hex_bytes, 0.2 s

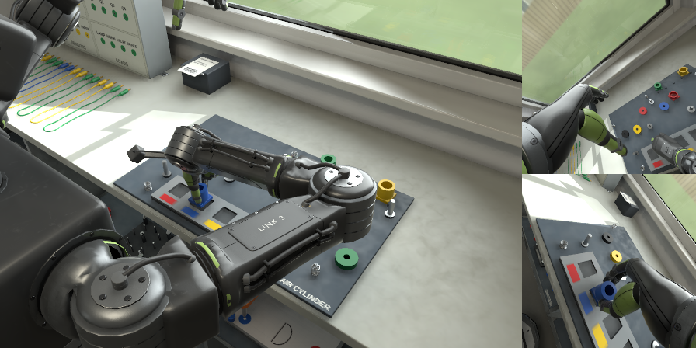R -153 650 708, 0 100 -1, 2 1 100, 31, tips 15 23 124, 24 69 126, 6 69 125, -10 43 56, -22 42 51. L -118 284 786, 0 100 0, -61 0 -79, 96, tips 15 12 123, 21 -106 124, 4 -106 125, -13 -107 122, -28 -104 102. Base. Camera 709, -2 65 76, 100 2 0

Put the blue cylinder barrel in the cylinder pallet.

7F680183680381E81CD3C800800800800800800800800800800800800800800800800800800800800800000800800800800800800800800800800800800800800800800800800
